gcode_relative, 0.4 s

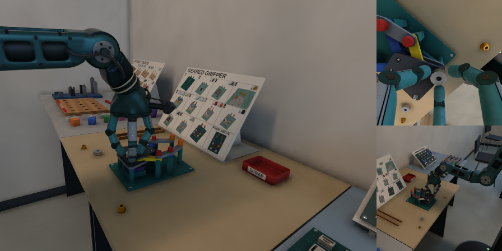R 487 -76 87, -1 0 -100, -100 3 1, 31, tips 0 -24 152, 21 12 152, -21 12 152. Base. Camera 203 -489 318, 73 61 -31, 66 -75 7

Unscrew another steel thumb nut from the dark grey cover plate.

G91 G1 X0.3 Y-0.3 Z-0.6 A0.0 B0.0 C-0.1 S26.6
M100 (thumb) 0.0 2.7 0.0
M100 (index) -3.3 -1.6 0.1
M100 (middle) 3.0 -2.4 0.0
